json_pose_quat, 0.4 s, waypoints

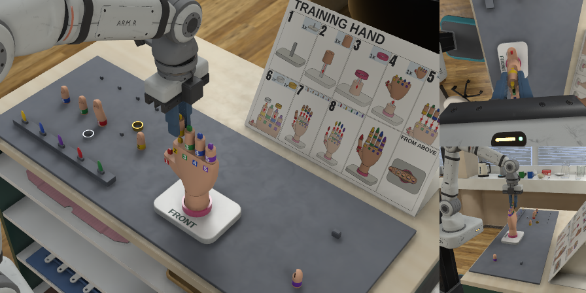R 498 95 1092, 0 0 -100, 98 21 0, 18. Camera -10 -684 1906, 44 58 -68, 79 -61 0
{"arm": {"position": [0.498, 0.095, 1.092], "rotation": [0.001, -0.628, -0.779, -0.001], "gripper": 0.018}}

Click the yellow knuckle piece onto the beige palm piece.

{"arm": {"position": [0.499, 0.095, 1.071], "rotation": [0.001, -0.628, -0.779, -0.002], "gripper": 0.000}}
